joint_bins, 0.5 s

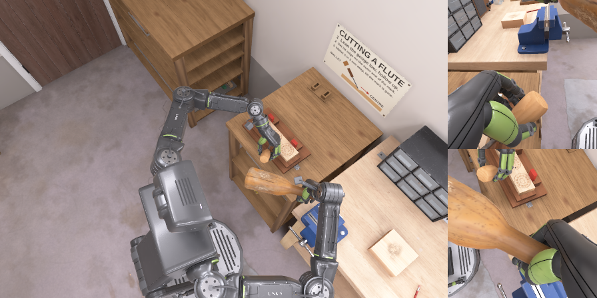R joints 85 25 -70 87 93 -91 17, 463 -48 1076, -42 -15 -89, 58 72 -39, 0, tips 13 47 120, 21 45 123, 4 44 122, -12 46 118, -27 51 108. L joints 66 62 -72 95 117 -59 -21, 450 203 979, -33 -32 -89, -65 76 -4, 32, tips 16 -23 124, 20 -71 125, 5 -69 125, -13 -64 121, -27 -66 109. Torso joints 464. Base. Camera 95 -264 2278, 14 39 -91, 93 -38 -2

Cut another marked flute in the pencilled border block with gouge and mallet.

128 128 128 128 128 128 128 0 128 128 128 128 128 128 128 128 128 128 128 128 128 128 128 128 126 128 127 127 129 129 45 127 129 129 128 128 128 128 128 128 128 128 128 128 128 128 128 128 128 128
